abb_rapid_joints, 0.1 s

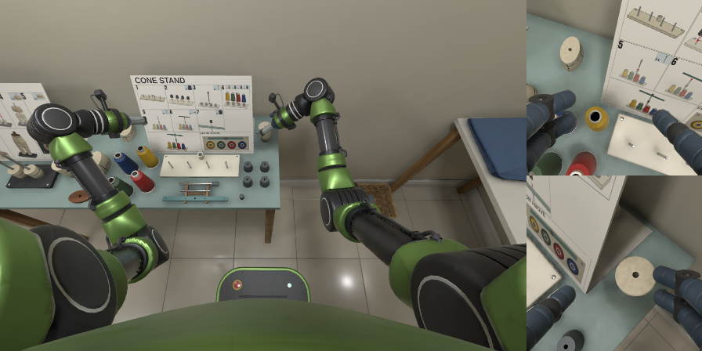R joints -6 28 76 55 -105 46, 662 -10 907, 39 47 -79, 77 -64 0, 70, tips 0 -44 145, 12 43 146, -12 43 146. L joints 35 15 115 52 -104 81, 574 424 1007, 58 14 -80, 24 -97 1, 69, tips 0 44 145, 12 -43 147, -12 -42 146. Torso joints 609. Base. Camera 98 2 1595, 46 0 -89, 1 -100 0
T_ROB_R: MoveAbsJ [-6.2,27.9,76.2,54.8,-104.9,46.3], vmax, fine, tool0;
T_ROB_R: g_MoveTo 69.5;
T_ROB_R: Set_thumb [0.0,-44.0,145.0];
T_ROB_R: Set_index [11.5,42.6,146.2];
T_ROB_R: Set_middle [-11.5,42.5,146.2];
T_ROB_L: MoveAbsJ [34.8,14.8,114.9,52.2,-103.9,81.0], vmax, fine, tool0;
T_ROB_L: g_MoveTo 69.1;
T_ROB_L: Set_thumb [0.0,43.7,145.3];
T_ROB_L: Set_index [11.5,-42.5,146.7];
T_ROB_L: Set_middle [-11.5,-42.5,146.4];
Set_torso [608.9];
Set_base [0.0,0.0,0.0];

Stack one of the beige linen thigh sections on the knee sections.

T_ROB_R: MoveAbsJ [-4.5,31.0,67.9,53.2,-103.1,41.0], vmax, fine, tool0;
T_ROB_R: g_MoveTo 70.0;
T_ROB_R: Set_thumb [0.0,-44.3,145.0];
T_ROB_R: Set_index [11.5,42.9,146.3];
T_ROB_R: Set_middle [-11.5,42.9,146.2];
T_ROB_L: MoveAbsJ [34.9,14.8,115.0,52.3,-104.0,81.0], vmax, fine, tool0;
T_ROB_L: g_MoveTo 69.7;
T_ROB_L: Set_thumb [0.0,44.0,145.3];
T_ROB_L: Set_index [11.5,-43.0,146.7];
T_ROB_L: Set_middle [-11.5,-43.0,146.4];
Set_base [0.0,0.1,0.0];
